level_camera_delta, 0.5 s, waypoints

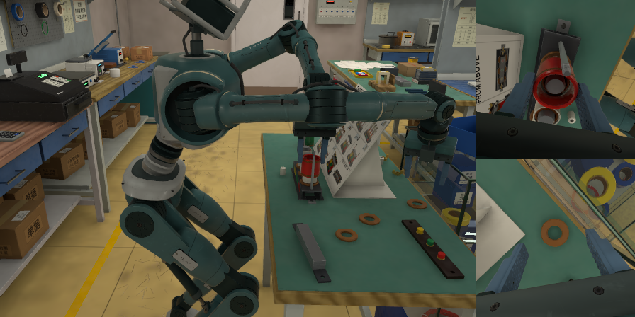R 492 435 960, 14 96 23, 85 0 -52, 74. L 207 420 1044, -1 100 1, -100 -1 3, 52. Base. Camera 525, 0 37 93, 100 0 0

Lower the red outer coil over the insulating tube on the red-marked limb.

R500499500 L499518500500500500495
